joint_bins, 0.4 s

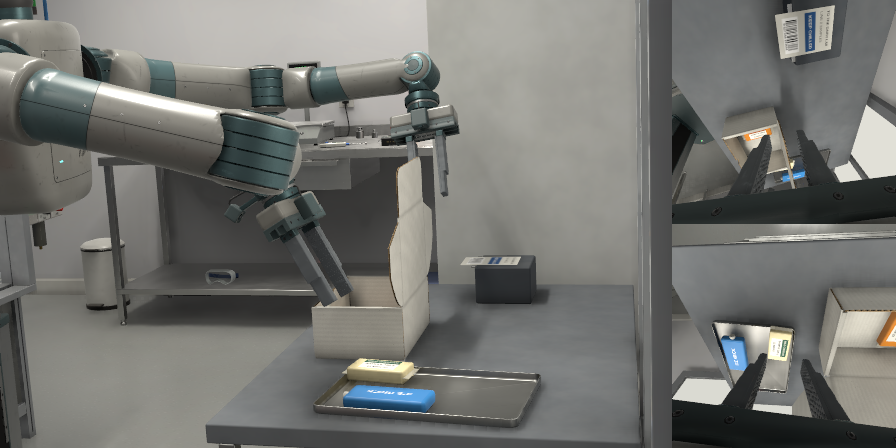R joints 77 17 -98 120 48 -103 123, 550 -44 987, 47 -17 -87, 35 94 0, 53. L joints 78 49 -73 69 107 -83 -86, 714 344 1087, 4 -49 -87, 97 -20 16, 40. Torso joints 831. Base. Camera 687 -1629 1366, -8 98 -17, 100 7 -6

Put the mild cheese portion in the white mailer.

116 143 130 92 134 169 91 132 128 128 128 128 128 128 128 80 128 128 128 128
